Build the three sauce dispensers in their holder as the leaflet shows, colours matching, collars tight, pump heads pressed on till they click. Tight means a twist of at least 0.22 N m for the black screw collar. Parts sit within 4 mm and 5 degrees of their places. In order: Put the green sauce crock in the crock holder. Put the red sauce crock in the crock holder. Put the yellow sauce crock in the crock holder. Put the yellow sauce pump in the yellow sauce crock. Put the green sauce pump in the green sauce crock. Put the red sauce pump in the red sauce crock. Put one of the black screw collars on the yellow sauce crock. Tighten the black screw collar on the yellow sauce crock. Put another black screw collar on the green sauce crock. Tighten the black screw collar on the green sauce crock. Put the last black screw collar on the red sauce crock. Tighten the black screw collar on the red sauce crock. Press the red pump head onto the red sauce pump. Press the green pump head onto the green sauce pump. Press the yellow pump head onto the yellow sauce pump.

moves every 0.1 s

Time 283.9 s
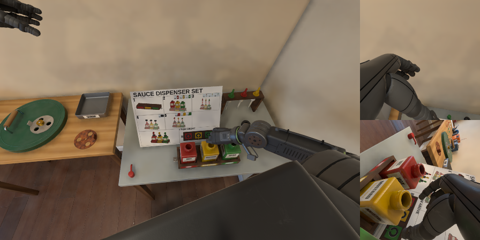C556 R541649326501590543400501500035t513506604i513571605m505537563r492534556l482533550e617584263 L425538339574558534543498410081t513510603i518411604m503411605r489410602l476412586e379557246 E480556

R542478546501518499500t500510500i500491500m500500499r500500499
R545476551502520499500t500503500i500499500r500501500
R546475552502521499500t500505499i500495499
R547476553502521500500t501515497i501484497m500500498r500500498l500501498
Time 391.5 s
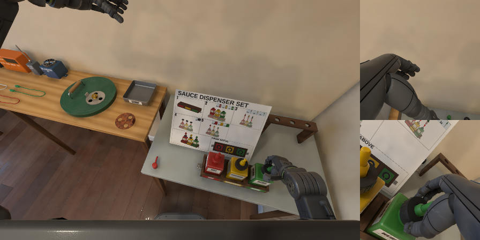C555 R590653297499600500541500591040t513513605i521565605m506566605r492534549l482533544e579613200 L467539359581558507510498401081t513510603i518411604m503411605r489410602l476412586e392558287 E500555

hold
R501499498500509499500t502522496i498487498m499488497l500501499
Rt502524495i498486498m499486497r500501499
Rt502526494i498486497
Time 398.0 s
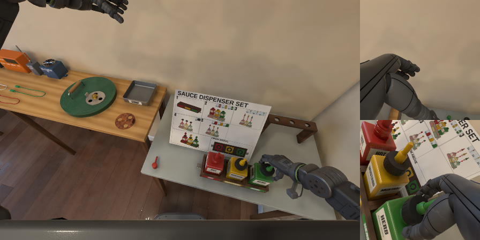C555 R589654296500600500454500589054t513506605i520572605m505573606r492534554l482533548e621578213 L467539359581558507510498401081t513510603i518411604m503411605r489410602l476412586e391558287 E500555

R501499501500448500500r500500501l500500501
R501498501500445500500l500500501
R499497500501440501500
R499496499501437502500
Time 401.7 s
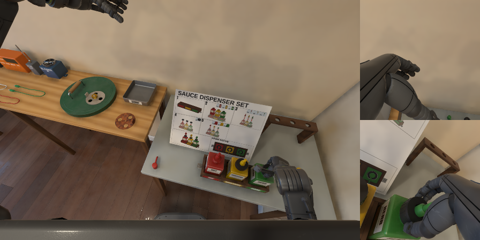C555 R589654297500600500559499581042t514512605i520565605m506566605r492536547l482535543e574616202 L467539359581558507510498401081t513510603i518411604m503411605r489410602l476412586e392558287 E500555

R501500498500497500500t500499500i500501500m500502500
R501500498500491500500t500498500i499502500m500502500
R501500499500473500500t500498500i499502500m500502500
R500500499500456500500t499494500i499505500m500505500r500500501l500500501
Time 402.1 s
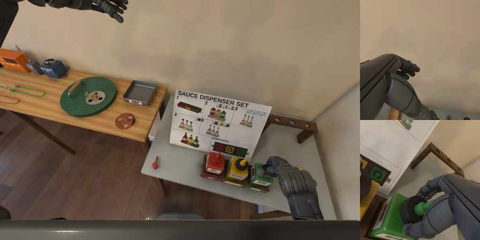C555 R590654296501600500544500590047t514510605i520569605m505569605r492536547l482535543e579614200 L467539359581558507510498401081t513510603i518411604m503411605r489410602l476412586e392558287 E500555

R500500499500443501500t499496500i500505500r500500503l501498502
R500499499500439501500m500503500r500499503l500498504
R501499499500437501500i500501500m500500499r500498505l500499503
R500498499500438501500m500499500r500499503l500500502
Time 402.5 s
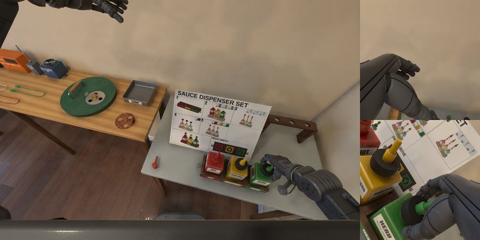C555 R589654297501600500485500599054t513506605i520573605m505573605r492535551l482533546e608593203 L467538359581558507510498401081t513510603i518411604m503411605r489410602l476412586e391558287 E500555

R500498499500442502500i500499500r500500503l500501503e575402579
R501499500499447501500r500500503e547429572
R502499501500448500500r500500502l500500501
R501498501500444500500l500500501
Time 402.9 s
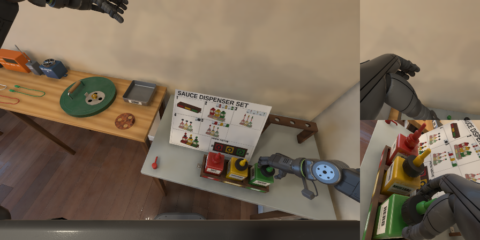C555 R590655296502600499423502564054t513506605i520572605m505572605r492534555l482534549e628568224 L467539359581558507510498401081t513510603i518411604m503411605r489410602l476412586e391558287 E500555

R499496500501440502500r500500501
R498496499500438502500
R498497500500451502500
R498498500500470501500
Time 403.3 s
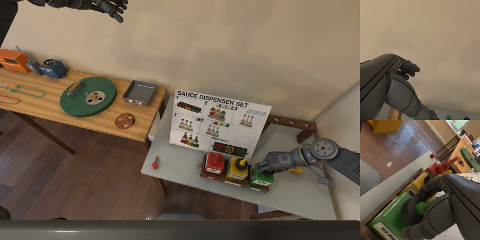C555 R589654296501600500400501506053t513506605i520572605m505572605r492534555l482534549e626576233 L467538359581559507510498401081t513510603i518411604m503411605r489410602l476412586e391558287 E500555

hold
Rl501499501
hold
hold
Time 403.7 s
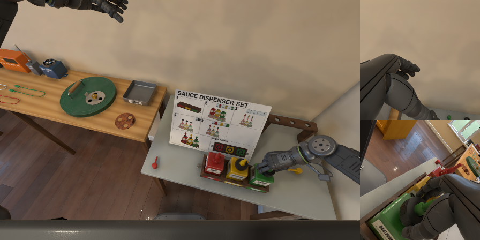C555 R589654296500600500400500499053t513506605i520572605m505572605r492534555l482533550e626578234 L467538359581558507510498401081t513510603i518411604m503411605r489410602l476412586e391558287 E500555

hold
Ri500499500m500499500
R500499499500501500500t500506500i500494500m500495500
Rt500511500i500490500
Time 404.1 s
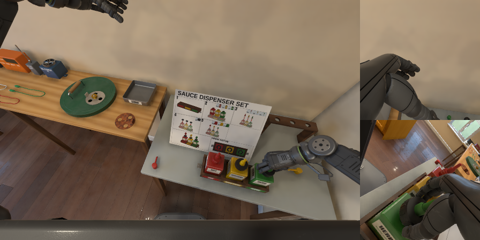C555 R589654296500600500400500500048t513508605i520569605m505569605r492534555l482533550e625578234 L467539359581558507510498401081t513510603i518411604m503411605r489410602l476412586e391558287 E500555

R500499499500505500500i500495500m500495500
R499500499500521500500t500499500m500495500
R499500499500540500500t500504499i500497499m500497499
R500500498500555500500t501517497i499490499m500492498r500500498l500500498
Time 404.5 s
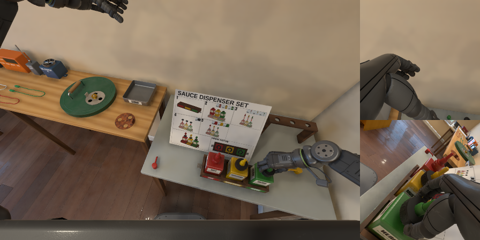C555 R589654296501600499404501527043t512511605i520566605m506567605r492534555l482533550e627574232 L467539359581558507510498401081t513510603i518411604m503411605r489410602l476412586e391558287 E500555

R501500498500561499500t503530492i499485497m499487496e510460487
R499500499501558500500t504533491i498483497m499484496r500500497e502483479
R497499499502553502500t504532490i498481496m499482495l501500498e485524453
R498499499502552502500r500500498
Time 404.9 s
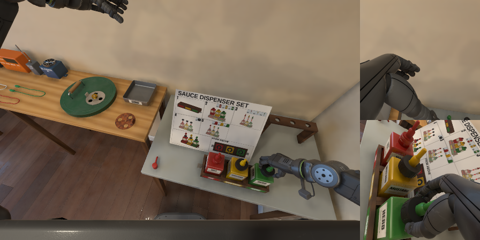C555 R589654296500600499440501580039t512513604i520565605m505566605r492534553l482533548e628568223 L467539359581558507510498401081t513510603i518411604m503411605r489410602l476412586e392558287 E500555

R501499499502556500500t504531491i498483496m500484495r500500498l501500498
R502499499501561499500t504528492i498485497m500486496r500500498l500500498
R501499500501564498500t504525494i498486498m500487497r500500498
R500500500500565499500t504522495i498488498m500488497r500500498l500500498
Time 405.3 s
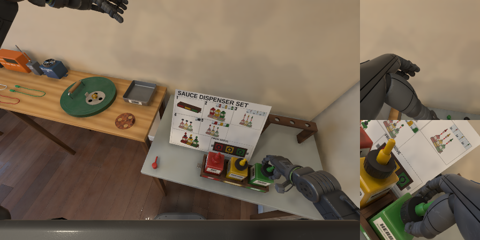C555 R589654297500600500504500600040t513513604i520565606m505566605r492534550l482533545e605596202 L467538359581558507510498401081t513510603i518411604m503411605r489410602l476412586e392558287 E500555

R500500500500565499500t503520496m500489498r500500498
R500500500500556500500t502518497i499488498m499490498r500501498l500501498
R499500499500537499500i499489498
hold
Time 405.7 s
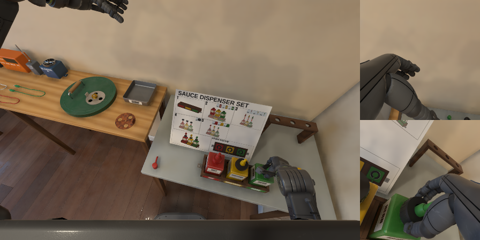C555 R590654296500600500557500582041t513512605i520565605m505566605r492535548l482534543e576615201 L467539359581558507510498401081t513510603i518411604m503411605r489410602l476412586e392558287 E500555

Rt502520496r499501499l500501499
R501499498t502516497i499491498m500492498
Rt502517497m500491498
Rt501519496i499489498r500501499
Rt501512498i499493499m500494498
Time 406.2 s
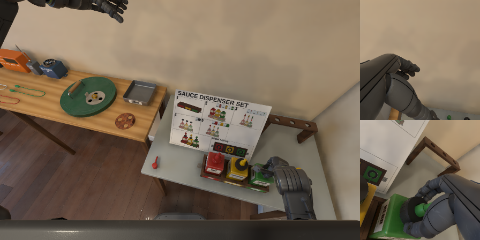C555 R589654296500600500559500580041t513512605i520565605m505566605r491536547l482535543e573616202 L467539359581558507510498401081t513510603i518411604m503411605r489410602l476412586e392558287 E500555

Rt500502500i500499500m500499500r500500501
R501500499500499500500t500499500i500501500m500501500r500499501
R500500499500497500500t500499500i500502500m500502500
R501500499500489500500t500498500i500502500m500502500
R501499499500471500500t500498500i500502500m500502500
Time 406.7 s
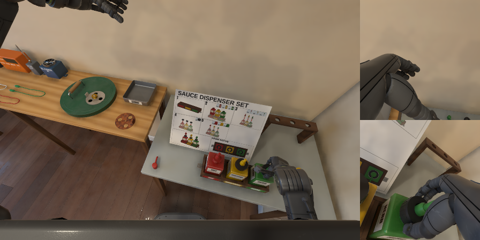C555 R589654296501600500556500583045t514510605i521568605m505569606r492535548l482535543e575615201 L467539359581558507510498401081t513510603i518411604m503411605r489410602l476412586e392558287 E500555

R501499499500454501500t500495500i500505500m500505500r500500502l500499502
R500499498500443501500t499496500i499505500r500499504l500499504
R500499498500439501500t499498500i499503500m500502500r500499503l500499503
R500499499501437501500r500498503l501498503
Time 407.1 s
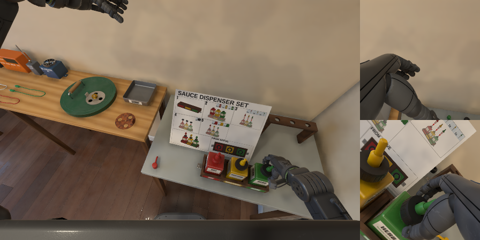C555 R589654297501600499502501600054t513506605i520573605m505573606r492534551l482534546e601600201 L467539359581558507510498401081t513510603i518411604m503411605r489410602l476412586e392558287 E500555

R500499499500438502500i500499500r500499503l501499504
R500499500500443502500r500500502e575400582
R502499501499448501500r500500502e546429573
R503499501500448500500
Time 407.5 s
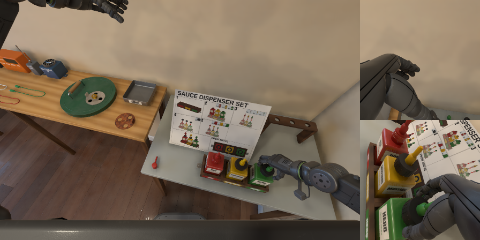C555 R589655296500600499438501578053t513506605i520572605m505572606r492533554l482532549e627570222 L467539359581558507510498401081t513510603i518411604m503411605r489410602l476412586e391558287 E500555

R501498500501443500500r500500501
R499497499501439502500r500501501
R497496499500438502500
R498497500500453502500
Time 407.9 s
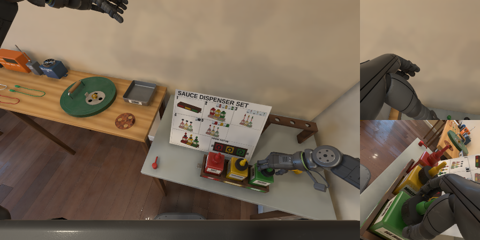C555 R590655296501600500403501524053t513506605i520572605m505572606r492534555l482533550e627574231 L467538359581558507510498401081t513510603i518411604m503411605r489410602l476412586e391558287 E500555

R498498501500472501500
R499499500
hold
hold
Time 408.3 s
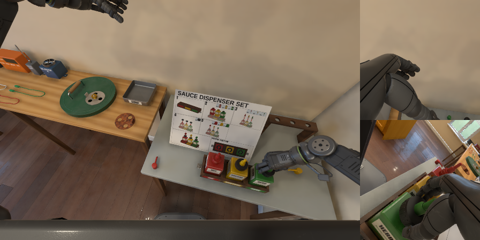C555 R589654296500600500400500499053t513506605i520572605m505572606r492534555l482533550e625578234 L467539359581558507510498401081t513510603i518411604m503411605r489410602l476412586e391558286 E500555

hold
hold
Rt500501500i500498500m500498500
R499499499500501500500t500507500i500493500m500493500
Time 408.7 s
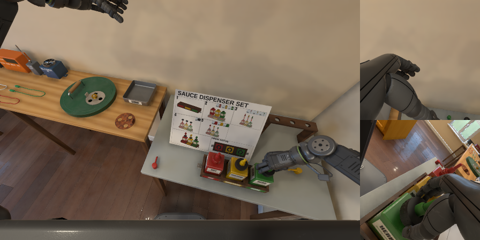C555 R589654296500600500400500499053t513506605i520572605m505572606r492534555l482533550e625578234 L467539359581558507510498401081t513510603i518411604m503411605r489410602l476412586e391558287 E500555

Rt500501500i500499500m500498500
R500499499500505500500t500510499i500496500m500496499r500500499
R500500499500521500500t501521497i499491499m500491498r500500498l500500498
R500500499500541500500t503532492i499484498m500485496r500500497
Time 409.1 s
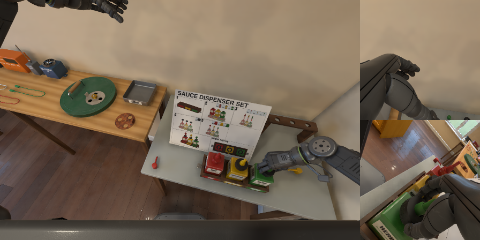C555 R589654296500600500400500507042t512512604i520567605m505567605r492534554l482533549e626577233 L467539359581558507510498401081t513510603i518411604m503411605r489410602l476412586e391558287 E500555

R500500498500555500500t503531491i499484497m500484496l501500498
R500500498500561499500t504532490i498482496m500482495r500500498l501500498e511458489
R498500498500557500500r500500498e503481482
R497499498501553501500r500500498l500500498e486522454
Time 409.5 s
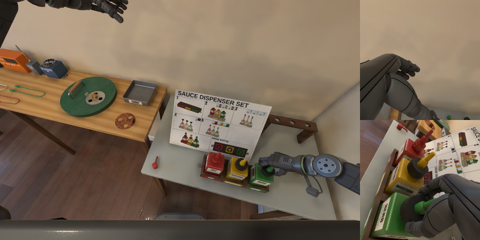C555 R590655296502600499425502566040t512514604i520567605m506567605r492534552l483533547e629566228 L467539359581558507510498401081t513510603i518411604m503411605r489410602l476412586e392558287 E500555

R498499498502552502500t503528492i498483497m499484496r500500498l500500498
R501499498502556500500t504527493i499486498m499486496r500500498
R501500499501561499500t505525494i499487498m500487497r500500498l500501498
R500500500501564498500t504522495i499488498m500488497r500501498
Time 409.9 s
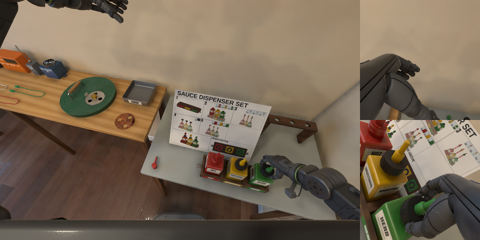C555 R589655296499600500476500597040t512513604i520566605m505566605r492534549l482533545e613588205 L467538359581559507510498401081t513510603i518411604m503411605r489410602l476412586e391558287 E500555

R500500500500565499500t503521495i499488498m500489497
R500500500500565499500t502520496l500501499
R500500500500556500500r499501499
R499499499500537499500t502522495i498488498
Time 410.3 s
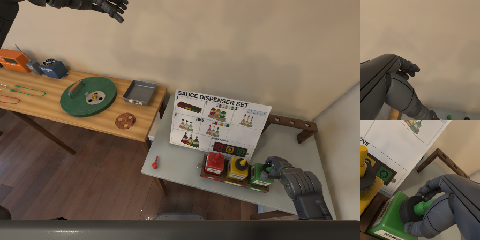C555 R590655297499600500546500589040t513513605i521566605m505566605r492535548l482534543e581612200 L467539359581558507510498401081t513510603i518411604m503411605r489410602l476412586e392558287 E500555

Rt502523495l500501499
Rt503524494i498487498m500488497r500501499
Rt503526494i499486498m500487497
Rt503527493
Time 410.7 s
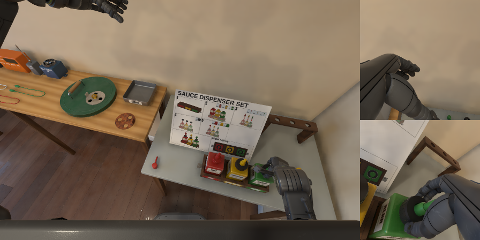C555 R589655296500600500559500580040t513513604i520566605m505566605r491536547l482535542e573616202 L467539359581558507510498401081t513510603i518411604m503411605r489410602l476412586e392558287 E500555

Rt502522495i499489498m500489497
Rt500508499i499496499m500496499
R500500499500499500500t500499500i499500500m500501500
R500499499500498500500t500499500i500501500m500501500
R500499499500495500500t500498500i500502500m500502500
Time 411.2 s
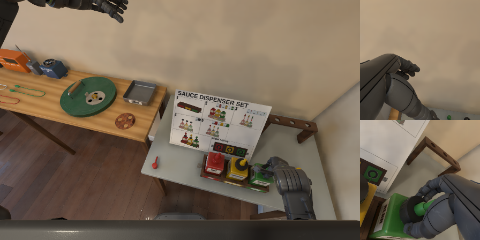C555 R589655296500600500559500581044t513511605i520568605m505568605r491536547l482535542e574616202 L467539359581558507510498401081t513510603i518411604m503411605r489410602l476412586e392558287 E500555

R500499499500479500500t500498500i500502500m500502500
R501500499500460500500t500494500i500505500m500505500r500499501l500500501
R501500499500446501500t500495500i500505500m500505500r500498503l501498502
R501500499500439501500i500503500r500499505l500498504
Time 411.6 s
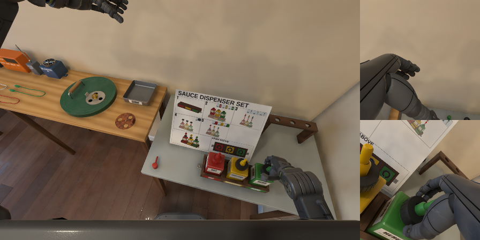C555 R590655297501600499526500596053t513507605i520572605m505572605r492535548l482535543e590608199 L467539359581558507510498401081t513510603i518411604m503411605r489410602l476412586e392558287 E500555

R501499499500438501500t500499500i500499500m501500500r500499504l501498504
R500499499500438501500i500499500m500499500l500499504
R500499499500441502500i500499500r500500502l500500503
R501499499500447501500r500500502e558414580
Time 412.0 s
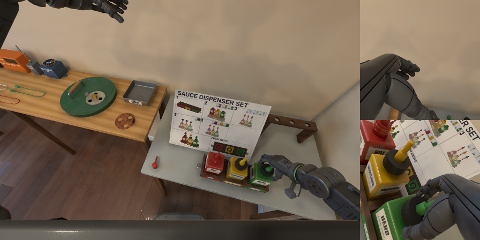C555 R588655296501600500456501590054t513506605i520572605m505573605r492534552l482533548e621579213 L467539359581558507510498401081t513510603i518411604m503411605r489410602l476412586e391558287 E500555

R503499500500450500500e529452560
R503499501500447500500r500500502l501500501
R500497500500441501500
R498496499500438502500r500500502
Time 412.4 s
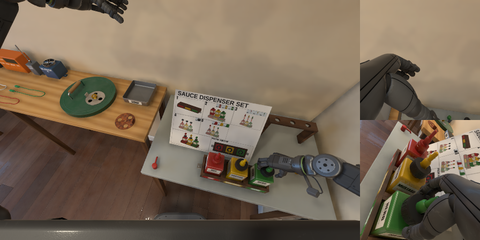C555 R590656296502600499413502548054t513506605i520572605m505573605r492534554l482533549e628570228 L467539359581558507510498401081t513510603i518411604m503411605r489410602l476412586e391558287 E500555

R498496499500444502500l500500501
R498498500500462502500
hold
hold
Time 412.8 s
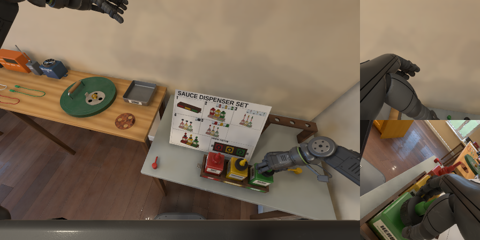C555 R589655296500600500400500500054t513506605i520572605m505573605r492534556l482533550e625579234 L467539359581559507510498401081t513510603i518411604m503411605r489410602l476412586e391558287 E500555

hold
hold
hold
hold
